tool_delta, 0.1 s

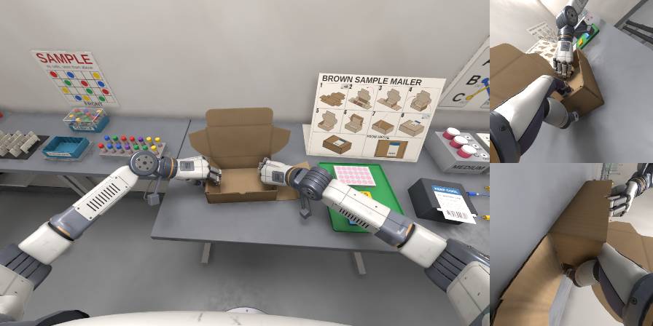R 91 598 460, 2 61 79, -100 3 0, 0, tips 16 42 122, 21 54 125, 4 54 124, -12 53 120, -27 52 109. L -117 580 395, 30 93 22, -93 33 -12, 25, tips 15 -30 123, 24 -70 125, 6 -70 125, -10 -43 57, -23 -41 52. Base. Head 3 50. Camera 619, 0 77 64, 100 0 0

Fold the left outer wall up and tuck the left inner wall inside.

R504500504500500500500t503520491i499482492m500495497r500500500l500500500 L503505515501500500497t500497499i499501500m500500500r500500500l500500500 B500500500
